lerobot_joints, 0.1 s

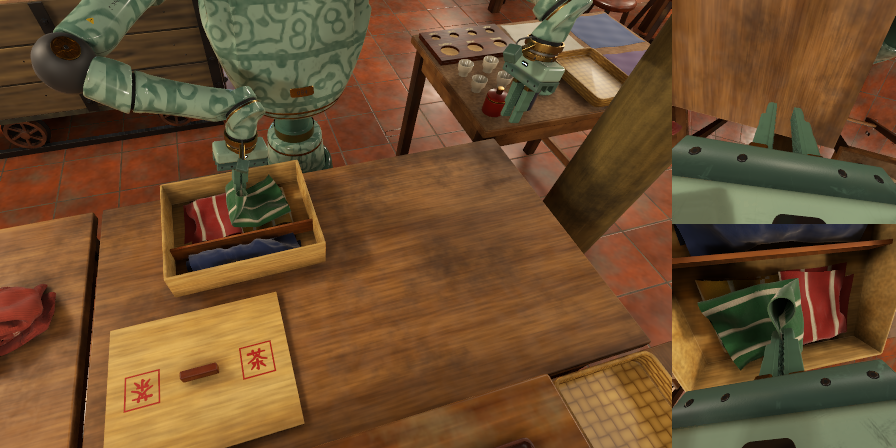R joints 85 38 -121 125 88 -91 114, 312 -196 113, 4 -19 -98, 13 -97 19, 3. L joints 50 74 -40 108 121 -109 -26, 426 395 292, 14 -15 -98, -99 -1 -14, 20. Torso joints 421. Base. Camera 983 -174 813, -57 19 -80, 28 96 3
{"right_j1.pos": 85.2, "right_j2.pos": 38.2, "right_j3.pos": -120.6, "right_j4.pos": 124.8, "right_j5.pos": 87.8, "right_j6.pos": -91.4, "right_j7.pos": 114.4, "right_grip.pos": 3, "left_j1.pos": 50.2, "left_j2.pos": 74.0, "left_j3.pos": -39.9, "left_j4.pos": 108.4, "left_j5.pos": 120.6, "left_j6.pos": -108.9, "left_j7.pos": -26.3, "left_grip.pos": 18, "t1.pos": 421.5, "forward.pos": 0.0, "left.pos": 0.0, "turn_left.pos": 0.0}

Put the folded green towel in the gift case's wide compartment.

{"right_j1.pos": 84.9, "right_j2.pos": 32.4, "right_j3.pos": -121.6, "right_j4.pos": 122.5, "right_j5.pos": 90.1, "right_j6.pos": -94.3, "right_j7.pos": 118.7, "right_grip.pos": 3, "left_j1.pos": 50.2, "left_j2.pos": 74.0, "left_j3.pos": -39.9, "left_j4.pos": 108.3, "left_j5.pos": 120.6, "left_j6.pos": -108.9, "left_j7.pos": -26.4, "left_grip.pos": 18, "t1.pos": 421.5, "forward.pos": 0.0, "left.pos": 0.1, "turn_left.pos": 0.0}
